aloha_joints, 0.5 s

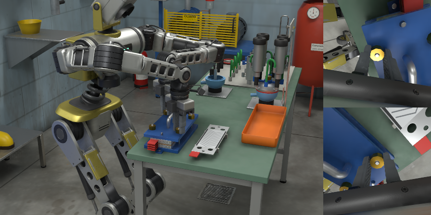R joints 104 18 -113 100 -79 70 4, 411 -37 60, 0 0 -100, 96 -29 0, 24. L joints 79 32 -88 134 81 -94 0, 269 77 61, 0 0 -100, 98 -20 0, 24. Torso joints 323. Base. Camera 1244 -1232 708, -57 74 -36, 80 61 0
[1.378, 0.557, -1.528, 2.345, 1.409, -1.642, 0.008, 0.22, 1.820, 0.317, -1.974, 1.746, -1.382, 1.220, 0.069, 0.22, 0.323, 0.000, 0.000, 0.000]

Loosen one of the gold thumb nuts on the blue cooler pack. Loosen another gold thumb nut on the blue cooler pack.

[1.311, 0.548, -1.470, 2.340, 1.385, -1.700, 1.186, 0.00, 1.768, 0.338, -1.914, 1.745, -1.428, 1.270, -1.103, 0.00, 0.324, 0.000, 0.000, 0.000]
